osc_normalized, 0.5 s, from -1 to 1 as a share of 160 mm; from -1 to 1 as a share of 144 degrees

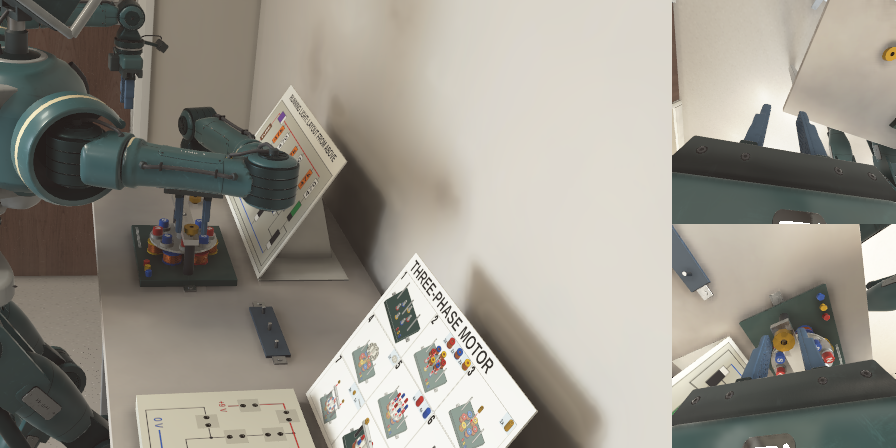R 325 -118 118, 0 -1 -100, -86 51 0, 37. L 438 461 177, 0 0 -100, -21 -98 0, 37. Base. Camera -470 -1583 896, 56 72 -41, 82 -56 13

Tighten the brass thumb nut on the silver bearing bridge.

[-0.001, 0.001, -0.002, 0.000, 0.000, 0.001, 1.00, 0.000, 0.000, 0.000, 0.000, 0.000, 0.000, 0.34, 0.000, 0.000, 0.000]
